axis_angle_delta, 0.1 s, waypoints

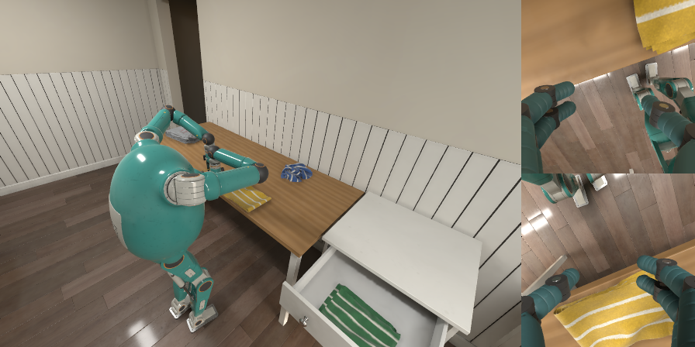R 286 54 918, 0 -1 -100, 33 94 -1, 60, tips 0 -39 145, 12 38 147, -12 38 147. L 350 220 921, 1 -1 -100, -33 -94 0, 69, tips 0 44 146, 12 -43 147, -12 -42 147. Base. Camera -230 -863 1666, 58 62 -52, 75 -66 5

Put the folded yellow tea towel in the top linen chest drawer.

right position: 0.1 0.0 -0.1; rotation: 0.14 0.99 -0.10 0.1; gripper: 6.0; thumb: 0.0 0.0 0.0; index: 0.0 0.1 0.0; middle: 0.0 0.0 0.0
left position: 0.2 0.1 -0.1; rotation: 0.01 0.17 0.99 0.8; gripper: 6.9; thumb: 0.0 0.0 0.0; index: 0.0 0.0 0.0; middle: 0.0 0.0 0.0
base: -2.9 -2.2 3.7
